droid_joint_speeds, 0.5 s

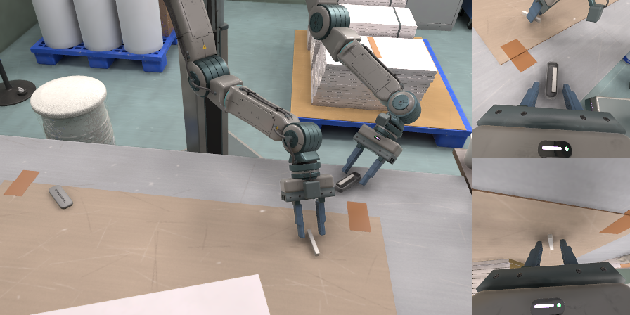R joints 28 2 67 -19 -60 33, 761 -322 22, 56 -31 -77, 48 88 0, 36. L joints 43 -15 35 35 -74 91, 701 -94 17, 0 -71 -70, -100 0 1, 47. Torso joints 828. Camera 1121 -833 754, -59 48 -65, 63 78 1

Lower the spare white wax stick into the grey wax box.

[0.00, 0.00, -0.01, 0.00, 0.01, 0.00, 0.67, 0.01, 0.00, -0.02, 0.00, 0.01, 0.00, 0.57, 0.000]
